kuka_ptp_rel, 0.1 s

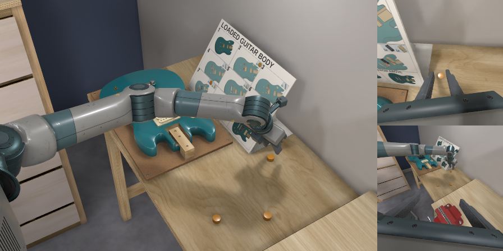R joints 75 37 -37 115 -79 86 -1, 551 -69 368, 14 73 -67, 98 -21 -3, 128. L joints 68 45 -60 71 -133 85 61, 793 513 67, 34 30 -89, 66 -76 0, 37. Torso joints 694. Base. Camera 491 -440 1101, 2 72 -70, 100 -4 -1

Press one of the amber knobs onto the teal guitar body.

L: PTP_REL {A1 -0.22, A2 -0.07, A3 -0.07, A4 -0.18, A5 -0.09, A6 -0.33, A7 0.04}
